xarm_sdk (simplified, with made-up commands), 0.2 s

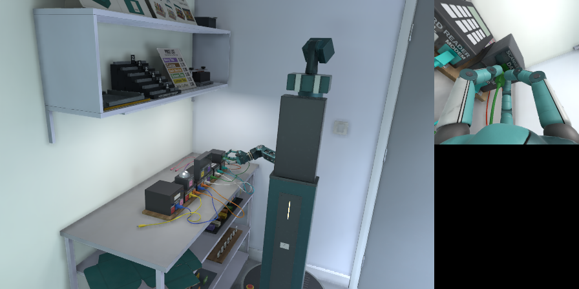R 224 516 960, 3 99 -13, 87 4 50, 10, tips 0 -18 151, 3 2 145, -16 9 151. Base. Camera -1651 -214 1671, 88 37 -30, 40 -91 4
arm.set_servo_cartesian([223.6, 516.4, 959.8, 104.4, -59.0, 165.8])
arm.set_gripper_position(57)
arm.move_thumb(0.0, -18.2, 151.4)
arm.move_index(3.3, 1.9, 144.9)
arm.move_middle(-15.5, 9.0, 151.5)
base.move(0.0, 0.0, 0.0)

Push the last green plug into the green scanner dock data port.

arm.set_servo_cartesian([223.7, 514.5, 957.5, 104.6, -59.0, 165.7])
arm.set_gripper_position(52)
arm.move_thumb(0.0, -17.6, 151.5)
arm.move_index(3.2, 1.4, 144.8)
arm.move_middle(-14.2, 8.4, 151.1)
